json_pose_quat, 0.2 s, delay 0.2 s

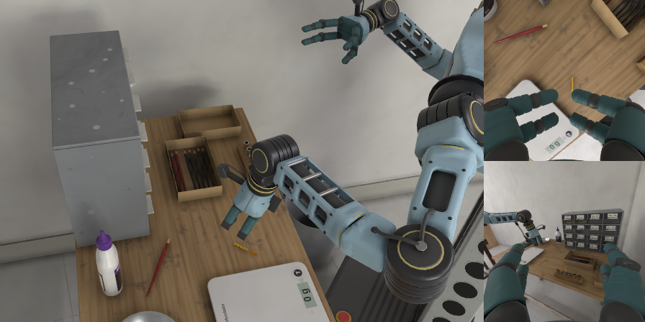R 418 -71 292, 32 95 -7, 94 -32 -10, 112, tips 19 -66 131, 19 66 131, -19 66 131, -19 -66 131. L 375 404 113, 22 2 -97, 2 -100 -2, 15, tips 19 16 109, 19 -15 109, -19 -15 109, -19 15 109. Camera 74 1037 957, 32 -65 -69, -87 -49 6
{"right": {"position": [0.418, -0.071, 0.292], "rotation": [0.423, -0.615, -0.398, -0.533], "gripper": 0.112, "thumb": [0.019, -0.066, 0.131], "index": [0.019, 0.066, 0.131], "middle": [-0.019, 0.066, 0.131], "ring": [-0.019, -0.066, 0.131]}, "left": {"position": [0.375, 0.404, 0.113], "rotation": [0.010, -0.994, -0.010, -0.112], "gripper": 0.015, "thumb": [0.019, 0.016, 0.109], "index": [0.019, -0.015, 0.109], "middle": [-0.019, -0.015, 0.109], "ring": [-0.019, 0.015, 0.109]}}

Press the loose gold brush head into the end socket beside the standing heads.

{"right": {"position": [0.419, -0.071, 0.291]}, "left": {"position": [0.360, 0.388, 0.036], "rotation": [0.024, -0.999, -0.010, -0.028], "gripper": 0.016, "index": [0.019, -0.016, 0.109], "middle": [-0.019, -0.016, 0.109], "ring": [-0.019, 0.016, 0.109]}}
